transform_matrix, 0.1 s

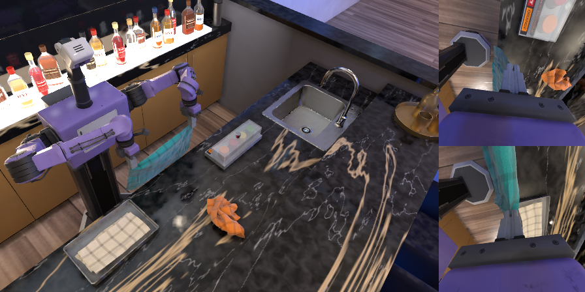R 374 -16 229, 14 -1 -99, 99 0 14, 2. L 376 337 230, 15 0 -99, 99 0 15, 2. Base. Camera 1121 -455 1261, -40 55 -73, 75 65 8
right matrix: 0.005 0.990 0.144 0.374 1.000 -0.004 -0.006 -0.016 -0.006 0.144 -0.990 0.229; gripper: 0.002
left matrix: 0.002 0.989 0.147 0.376 1.000 -0.002 -0.001 0.337 0.000 0.147 -0.989 0.230; gripper: 0.002
base: 0.000 0.000 0.000

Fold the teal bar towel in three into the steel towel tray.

right matrix: 0.005 0.993 0.117 0.414 1.000 -0.004 -0.003 -0.017 -0.003 0.117 -0.993 0.225; gripper: 0.001
left matrix: 0.002 0.993 0.120 0.416 1.000 -0.002 0.002 0.337 0.003 0.120 -0.993 0.226; gripper: 0.000
